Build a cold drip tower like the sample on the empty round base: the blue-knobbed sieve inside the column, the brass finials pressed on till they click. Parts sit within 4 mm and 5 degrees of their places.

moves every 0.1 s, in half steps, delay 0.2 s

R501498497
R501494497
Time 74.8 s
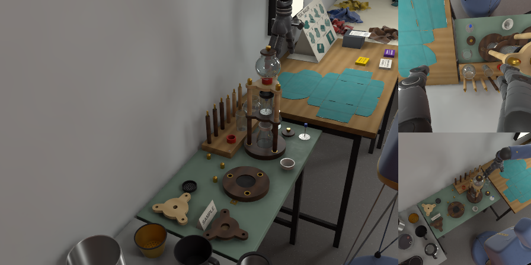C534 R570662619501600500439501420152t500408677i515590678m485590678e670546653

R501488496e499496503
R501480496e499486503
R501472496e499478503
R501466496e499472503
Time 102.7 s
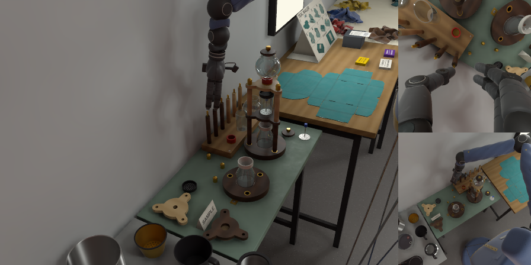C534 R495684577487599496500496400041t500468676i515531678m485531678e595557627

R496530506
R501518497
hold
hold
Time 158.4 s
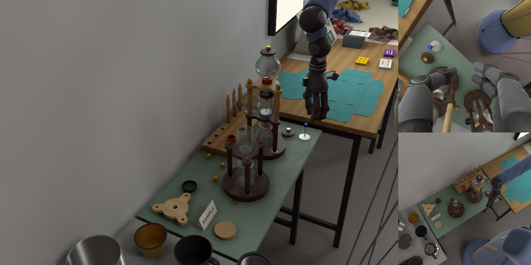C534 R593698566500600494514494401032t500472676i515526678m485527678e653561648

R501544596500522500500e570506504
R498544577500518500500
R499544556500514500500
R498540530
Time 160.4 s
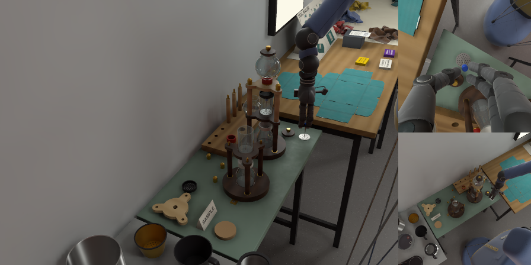C534 R594727593500600493491493401010t500482676i515515678m485513678e663572647

Rt500501500i500499500m500499500
Rt500503499i500497498m500499499
R501498497t500505497i500495497m500497498
Rt500507497i500493497m500496498
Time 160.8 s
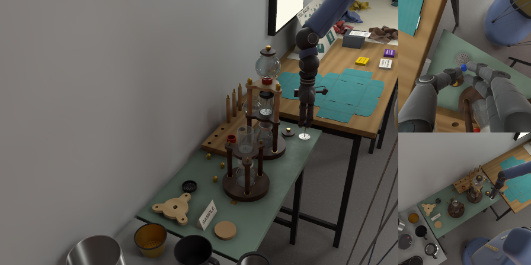C534 R594727593500600493491493401005t500483677i515513679m485509678e664572647

hold
hold
R501496497i500493497
R501486497
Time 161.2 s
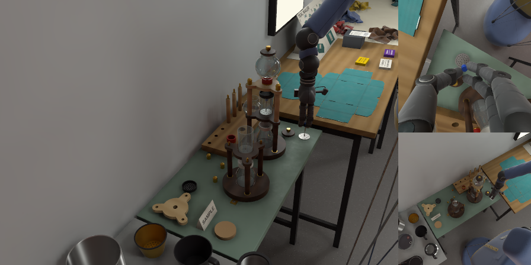C534 R594727593500600493491493401002t500485676i515513678m485506676e664572647

R501476497i500492497
R501466497
R501460496
R499462496
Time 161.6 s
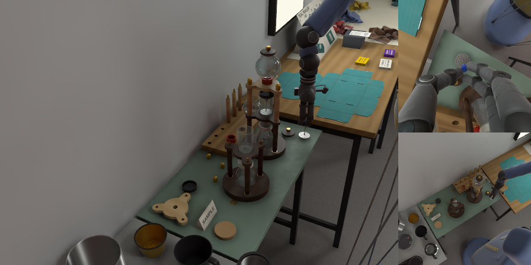C534 R594724593500600493491493401001t500485676i515513678m485505676e666570648

R499470498
R501482497
hold
hold
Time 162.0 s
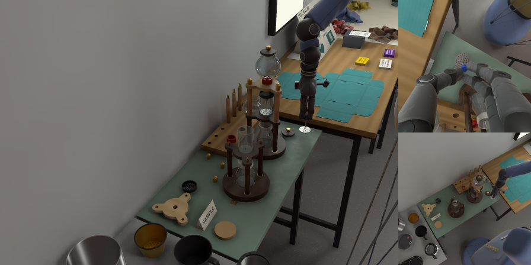C534 R594717593500600493491493401001t500485676i515513678m485505676e668568648

hold
R501482496
R500460494
R496434484e511472502
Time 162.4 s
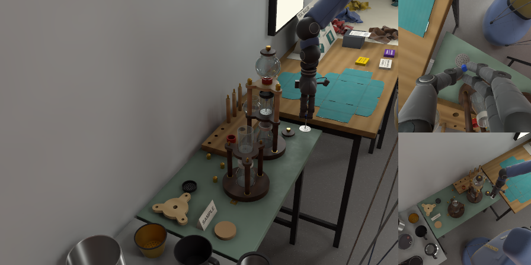C534 R594717593500600493491493401001t500485676i515513678m485505676e668567648

R492416473e506460504
R488406460
R485406448
R482412438
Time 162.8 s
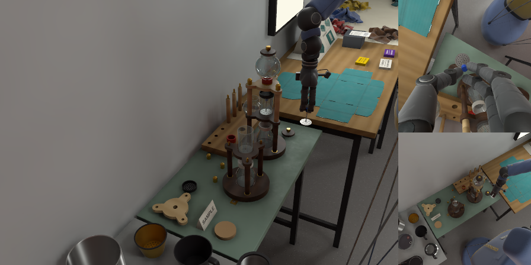C534 R592700588499600493491493401001t500485676i515513678m485505676e669560649

R477420432e453468500
R470422424e435466498
R469426420e425468493
R464434419499500496500
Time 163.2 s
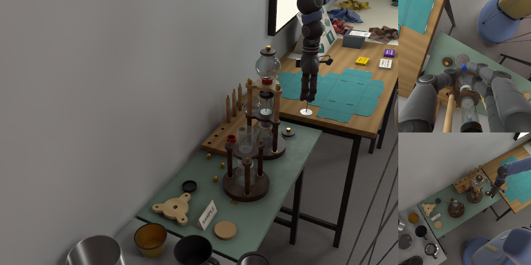C534 R588684577499600493491493401001t500485676i515513678m485505676e659553648

R460438419
R454440421497500499500e412466481
R450444420e408462476
R444448422
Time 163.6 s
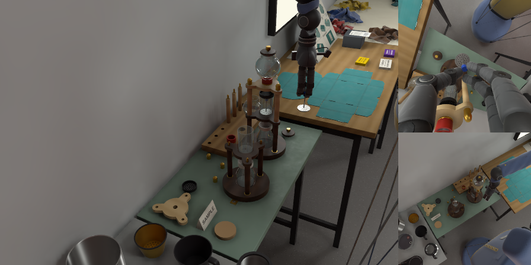C534 R578668558500600493491493401001t500485676i515513678m485505676e638546645

R438452425
R431456427497498499500
R426460431e415474461
R419462436e415472454
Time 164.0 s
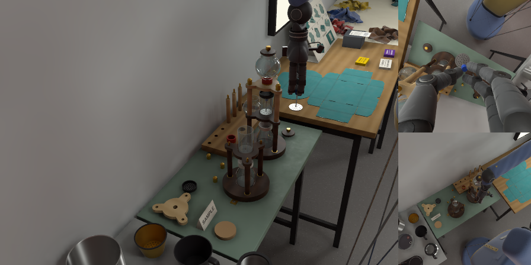C534 R564658542501600492491492401001t500485676i515513678m485505676e615539637

R417468441e422480454
R412474445e429488456
R409480450e432492454
R407490455498500501500e437500455
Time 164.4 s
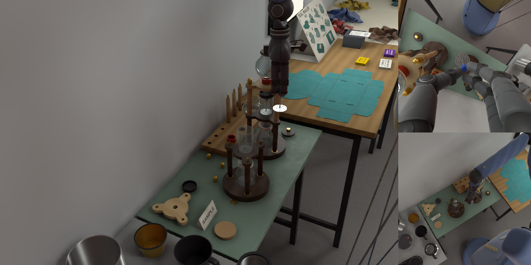C534 R546652529501600492492492401001t500485676i515513678m485505676e595533626

R406500458e439506456
R424520468
R445536477
R474542488
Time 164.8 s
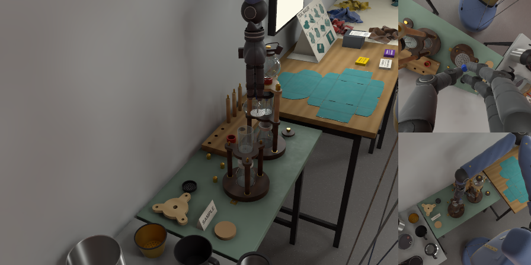C534 R528651522502600491492491401001t500485676i515513678m485505676e581534615

R494536496
R503520497
hold
hold
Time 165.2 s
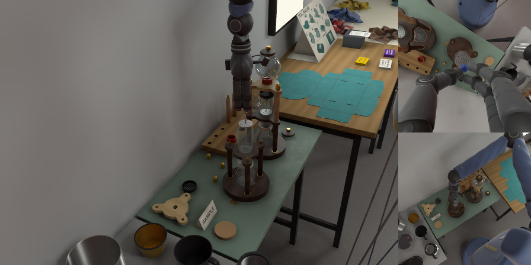C534 R522660520502600491492491401001t500485676i515513678m485505676e577540613

hold
R499502498499500503500
R499508498497502503500
R501514497
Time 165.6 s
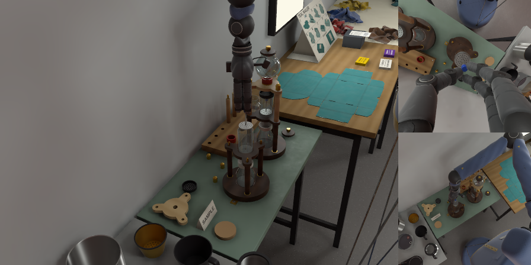C534 R522660520501600491492491401001t500485676i515513678m485505676e578540614

R501518497496500501500
R501522496
R501522497e500512500
R501522497e500510500
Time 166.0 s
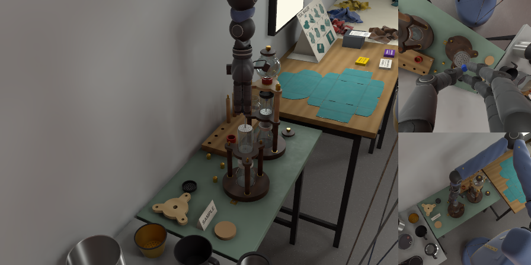C534 R522664520500599488491488401001t500485676i515513678m485505676e579544615

R501520496e501514502
R502520495e501522502
R501520497
R503526497
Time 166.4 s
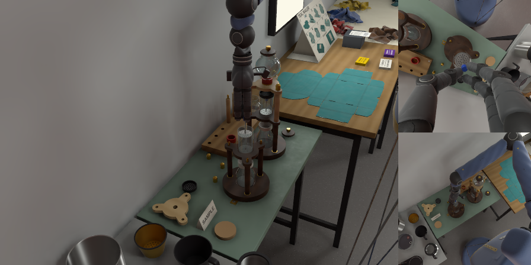C534 R522669520500599488491488401001t500485676i515513678m485505676e578546614

R501522497
R499520498
R501520497
R501518497
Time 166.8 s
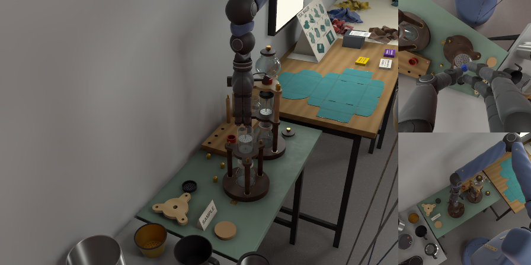C534 R522675520500599488491488401001t500485676i515513678m485505676e578551614

R501514496
R501506496
hold
hold
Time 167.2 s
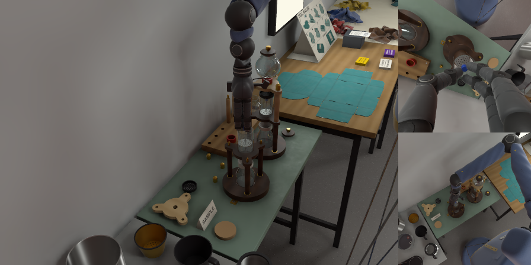C534 R522679520500599488491488401001t500485676i515513678m485505675e578553614

hold
R501498497t500503499i500493498
Rt500501500i500498499
R501496497t500499500i500501500m500501500
Rt500498500i500502500m500503500
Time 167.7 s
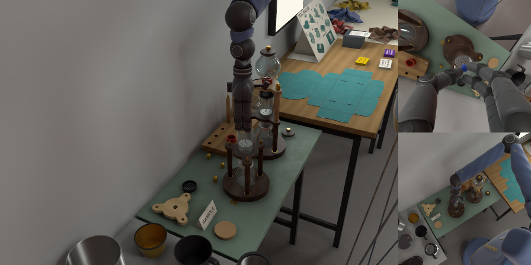C534 R522679520499599488491488401001t500485676i515513678m485505675e578553614

Rt500497500i500503500m500504500
R501492497t500496500i500504500m500505501
R501480497t500486501i500512500m500517502
R499470496t500479500i500519499m500526502
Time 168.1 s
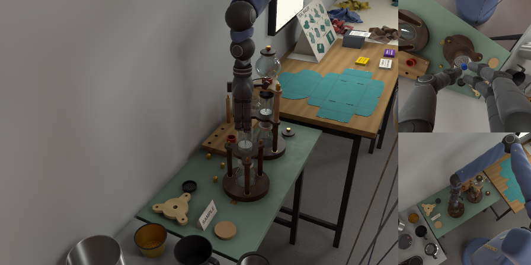C534 R522678520499599488491488401008t500482676i515517678m485508676e578553614

R490468495503498501500t500474501i500525500m500531502e494472496
R475476496503492501500t500478500i500524500m500528501e487478488
R452500496503486501500i500516500e477496477
R433526497503480501500e465510468
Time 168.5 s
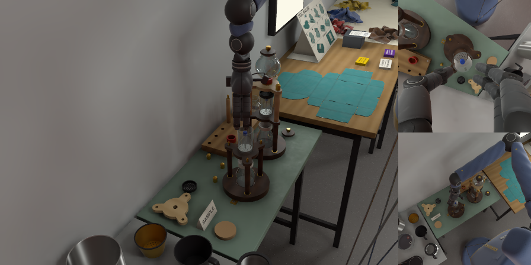C534 R520672520499599489494489401061t500456677i515541678m485539678e576548613

R421540495503472503500
R421548495506468504500m500502500
R431558493506466504500
R437554495506466504500
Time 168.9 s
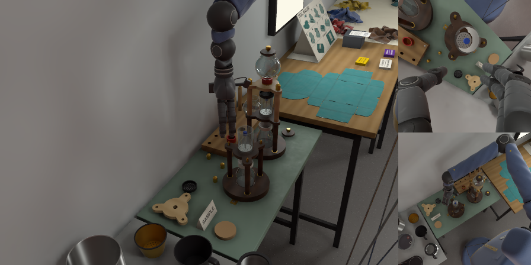C534 R504681519500600491513491401076t500450677i515548678m485548678e567551604

R441554496506466504500
R443554495506466504500
R445558495504466505500e459524445
R449560495504466505500
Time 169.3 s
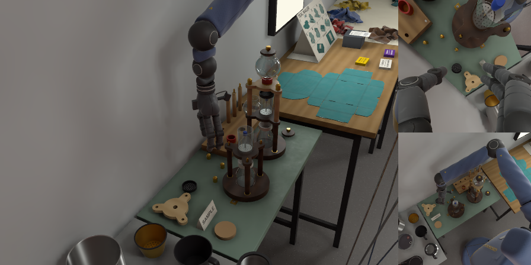C534 R490693519501600494539495408076t500450677i515549678m485549678e557556592

R449564495506466504500
R452568496505466502500
R454578496505466502500
R458584496505468502500
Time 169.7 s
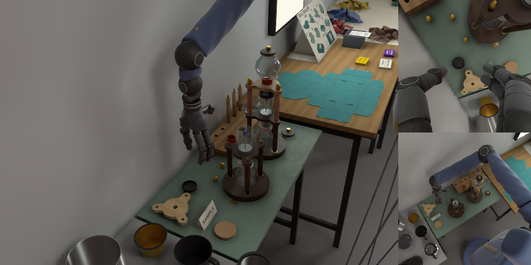C534 R479707519501600497561497421076t500450677i515549678m485549678e549562579

R469584496505474502500e475554437
R482580496503480503500e483550449
R492562496
R499540498
